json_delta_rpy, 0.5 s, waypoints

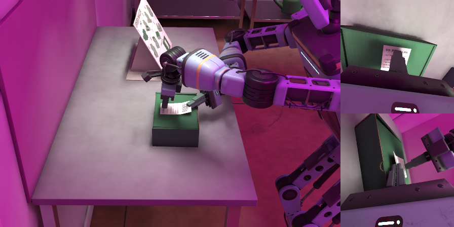R 561 -47 92, 84 49 -25, 30 -2 95, 0. L 657 -44 100, 12 -22 -97, -12 -97 21, 0. Base. Camera 751 1245 888, -7 -84 -54, -100 8 2

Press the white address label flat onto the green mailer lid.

{"right": {"position": {"x": 0.0, "y": 0.0, "z": -0.5}, "rotation": {"roll": -0.1, "pitch": 0.1, "yaw": 0.0}}, "left": {"position": {"x": 0.3, "y": 0.1, "z": -14.5}, "rotation": {"roll": 0.3, "pitch": -0.1, "yaw": 0.0}}, "base": {"forward": 0.1, "left": 0.0, "turn_left": 0.0}}
